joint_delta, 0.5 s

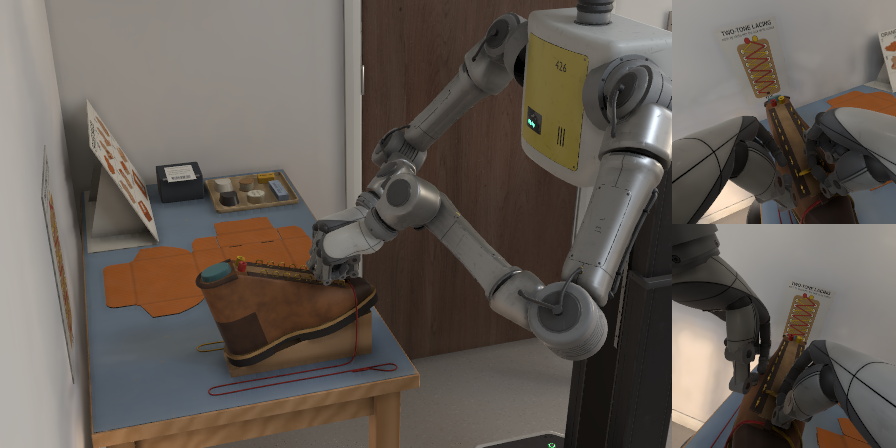R joints 30 33 -67 118 -17 -68 94, 568 -9 163, 34 36 -87, 94 -4 35, 0, tips 18 43 122, 20 56 124, 7 49 69, -11 46 61. L joints 31 32 -53 123 13 -79 80, 569 36 179, 5 -35 -93, -100 -1 -5, 4, tips 17 -36 122, 19 -65 124, 7 -47 80, -11 -43 71. Torso joints 831. Base. Camera 940 1406 935, -24 -88 -41, -96 27 -2

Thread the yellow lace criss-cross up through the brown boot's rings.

R519502492504524476472500t501506498i500497499m500500500r500499501 L497500500500496503501501t500499500i500500500m500500500r500500500 B500500500
